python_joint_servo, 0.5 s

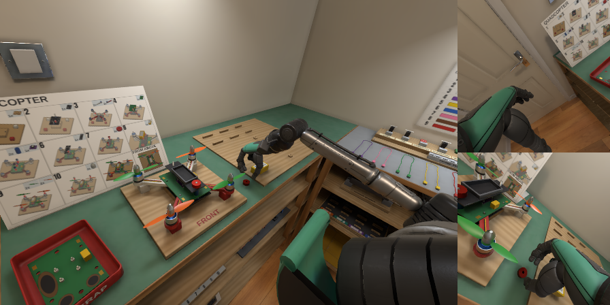R joints 140 116 -125 113 74 -63 2, 410 -506 917, -1 0 -100, 100 -3 -1, 32, tips 15 23 125, 24 70 125, 7 70 125, -10 40 66, -21 39 59. L joints 52 75 -14 130 74 -94 42, 432 286 1086, 1 0 -100, -100 1 -1, 96, tips 15 12 123, 21 -106 124, 4 -106 125, -13 -107 122, -28 -104 102. Torso joints 229. Base. Head -46 26. Camera 128 -66 1303, 56 -64 -52, -71 -70 10
right.servo_j([2.435, 2.029, -2.173, 1.969, 1.296, -1.103, 0.042])
right.gripper.move(0.032)
right.move_thumb(0.015, 0.023, 0.125)
right.move_index(0.024, 0.070, 0.125)
right.move_middle(0.007, 0.070, 0.125)
right.move_ring(-0.010, 0.040, 0.066)
right.move_little(-0.021, 0.039, 0.059)
left.servo_j([0.911, 1.311, -0.242, 2.276, 1.295, -1.644, 0.733])
left.gripper.move(0.096)
left.move_thumb(0.015, 0.012, 0.123)
left.move_index(0.021, -0.106, 0.124)
left.move_middle(0.004, -0.106, 0.125)
left.move_ring(-0.013, -0.107, 0.122)
left.move_little(-0.028, -0.104, 0.102)
torso.move(0.229)
base.move(0.000, 0.000, 0.000)
head.move(-0.798, 0.455)

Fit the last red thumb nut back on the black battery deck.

right.servo_j([2.432, 2.028, -2.177, 1.968, 1.292, -1.096, 0.044])
right.move_thumb(0.015, 0.024, 0.125)
head.move(-0.796, 0.455)
